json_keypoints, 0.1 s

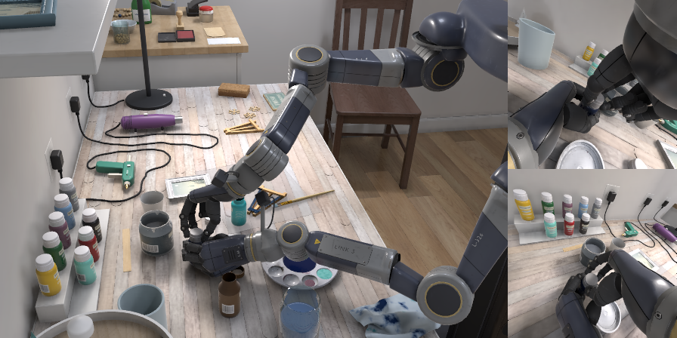R 665 -10 75, 24 24 -94, 70 -71 0, 19, tips 12 30 123, 28 64 125, -1 63 123, -10 42 56, -22 42 51. L 677 -26 32, 55 -73 -41, -82 -57 -8, 1, tips 18 -41 121, 24 -56 122, 7 -57 123, -10 -42 61, -21 -40 56. Camera 693 847 768, -14 -84 -53, -99 16 2
{"right": {"points": [635.8, -38.6, 188.4, 651.2, 3.6, 75.4, 678.3, -24.0, 75.4], "thumb": [12.2, 29.9, 123.2], "index": [28.1, 64.0, 124.7], "middle": [-1.4, 63.2, 123.3], "ring": [-10.1, 41.6, 56.4], "little": [-21.8, 41.8, 51.1]}, "left": {"points": [611.0, 60.9, 82.0, 668.2, -32.4, 31.6, 685.1, -20.6, 33.3], "thumb": [17.8, -40.6, 121.2], "index": [24.1, -56.0, 121.9], "middle": [7.0, -56.7, 122.8], "ring": [-10.1, -41.9, 60.8], "little": [-21.0, -39.5, 56.1]}}

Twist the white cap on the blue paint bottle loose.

{"right": {"points": [636.8, -40.3, 187.3, 657.5, -2.9, 74.5, 674.8, -20.6, 74.5], "thumb": [20.3, 72.9, 100.2], "index": [20.1, 40.3, 113.7], "middle": [4.6, 42.8, 113.3], "ring": [-10.6, 42.1, 56.0], "little": [-21.2, 41.3, 51.4]}, "left": {"points": [610.2, 62.0, 83.4, 668.0, -31.2, 33.6, 684.4, -19.8, 35.2], "thumb": [22.5, -82.0, 92.4], "index": [19.6, -36.7, 113.7], "middle": [4.4, -38.7, 112.2], "ring": [-10.1, -42.2, 59.5], "little": [-20.5, -39.8, 53.9]}}
